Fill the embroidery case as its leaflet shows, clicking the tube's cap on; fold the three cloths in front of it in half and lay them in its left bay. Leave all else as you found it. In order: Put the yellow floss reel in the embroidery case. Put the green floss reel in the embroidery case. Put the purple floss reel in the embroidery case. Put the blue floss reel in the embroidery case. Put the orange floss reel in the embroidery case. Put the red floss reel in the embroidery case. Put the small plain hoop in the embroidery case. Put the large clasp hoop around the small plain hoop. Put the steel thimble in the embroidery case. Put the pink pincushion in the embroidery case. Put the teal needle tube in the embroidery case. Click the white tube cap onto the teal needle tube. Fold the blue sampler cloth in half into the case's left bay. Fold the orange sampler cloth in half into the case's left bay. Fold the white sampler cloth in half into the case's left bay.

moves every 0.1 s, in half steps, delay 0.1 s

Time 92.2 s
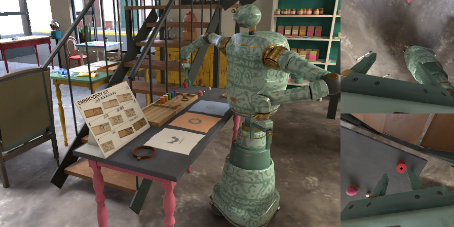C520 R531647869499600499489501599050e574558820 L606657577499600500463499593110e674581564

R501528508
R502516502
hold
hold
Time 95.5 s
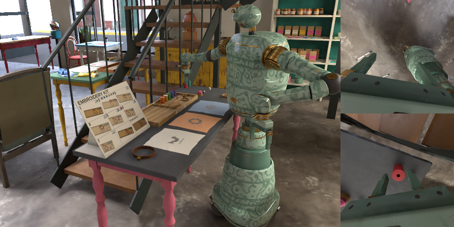C520 R531659871500600500490500599050e578591817 L606658577500600500463500593110e674581564

R498516500
R498508500
R500504500
hold
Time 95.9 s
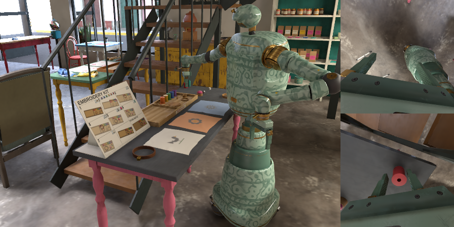C520 R530663871500600500490500599050e575592816 L605657577500600500463500593110e674581564

hold
R500500500500500500497
hold
R500498500500500500497
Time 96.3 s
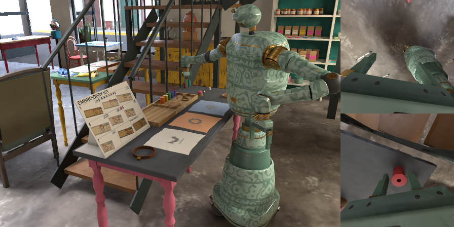C520 R530663871500600500490500599047e575593816 L606657577500600500463500593110e674581564

hold
R500500500500500500497
hold
R500500500500500500497
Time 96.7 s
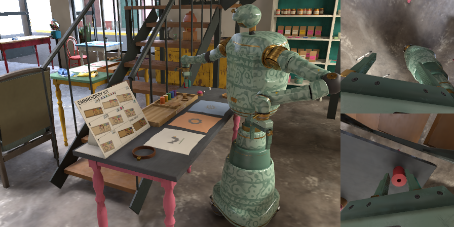C520 R530663871500600500490500599041e575592816 L606657577500600500463500593110e674581564

hold
R502498500500500500497
hold
R500500500500500500497
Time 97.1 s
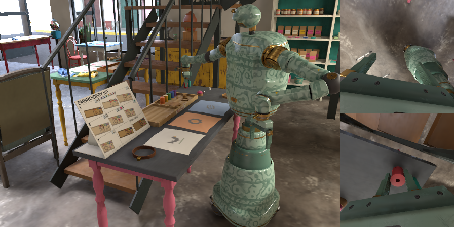C520 R531663871500600500490500599035e575592816 L606657577500600500463500593110e674581564

hold
R500500500500500500497
hold
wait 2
R500500500500500500497
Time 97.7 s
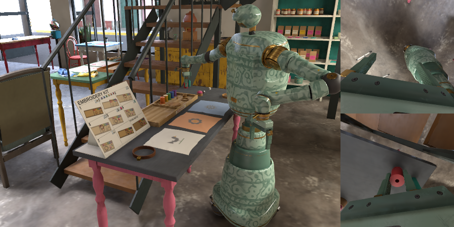C520 R530663871500600500490500599031e575592815 L606657577500600500463500593110e674581564

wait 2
R500480500
R502456500
R502432500
R500422496
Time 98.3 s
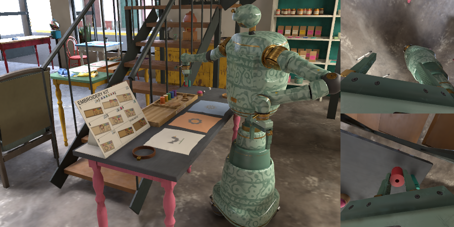C520 R531657871500600500490500599031e578591817 L605657577500600500463500593110e674581564

R494424477500494500500
R489438457500490500500
R485462435500486500500
R482484420500482500500e538514499
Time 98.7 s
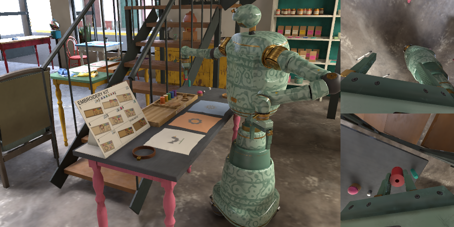C520 R529643864500600500485499599031e586588819 L606657577500600500463500593110e674581564

R481496414498480500500e530516496
R479498414498480500500e520512498
R479498414498480500500e512506499
R479500414498480500500e508504499
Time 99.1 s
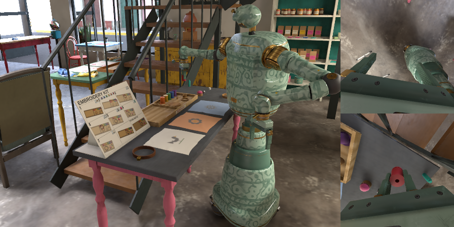C520 R525642847500600501471499596031e592590819 L606658577500600500463500593110e674581564

R479500412498480500500e502498500
R479500412498480500500e496496502
R477498414498480500500e492496501
R475498414498480500500e484492503
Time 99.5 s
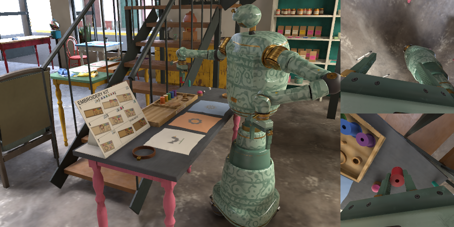C520 R521641829500600501458499591031e594590819 L606657577500600500463500593110e674581564

R471498415498480500500e474490502
R466500417498480500500e464490501
R460500419498480500500
R458500420498480500500
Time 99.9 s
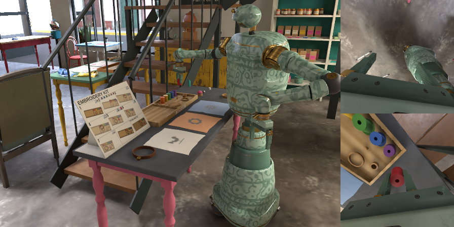C520 R515641812500600501445499583031e589588819 L606657577500600500463500593110e674581564

R456498424498480500500e440448503
R456498424498480502500e434434501
R456500424498482502500e426436492
R456500424500482500500e423444484
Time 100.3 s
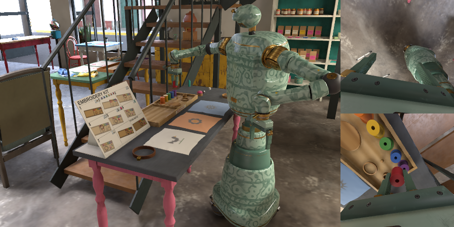C520 R506641795500600500434500575031e576578820 L606657577500600500463500593110e674581564

R454498424500482500500e422448476
R456500424498480502500e424458470
R456498424498480502500e428470466
R456498424498482500500e431482460 Le504512504
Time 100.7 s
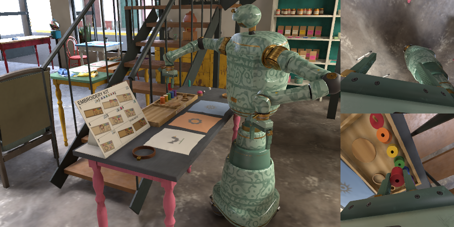C520 R497642779500600501424500565031e560567815 L605657577500600500463500593110e674581564

R456498424500482500500
R456502424500480500500
R456500424498480502500
R458500424498482502500
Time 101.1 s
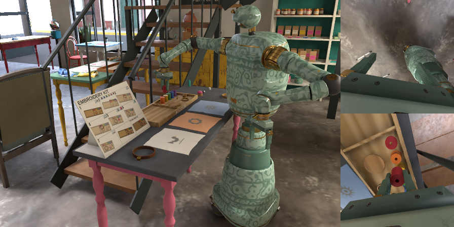C520 R488642763501600501416500554031e545563805 L606657577500600500463500593110e674582564

R458508428500482502500
R461518435500484500500
R475530458500490500500
R491534483
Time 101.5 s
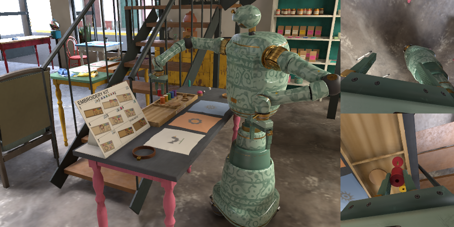C520 R480644748501600500410501543031e533562793 L605658576500600500463500593110e674582564

R500526498
R500514502
hold
hold
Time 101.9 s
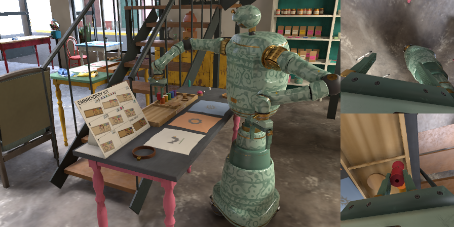C520 R479649748500600500410500543031e530564790 L606657577500600500463500593110e674582565

hold
hold
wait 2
R500504502
R500508504
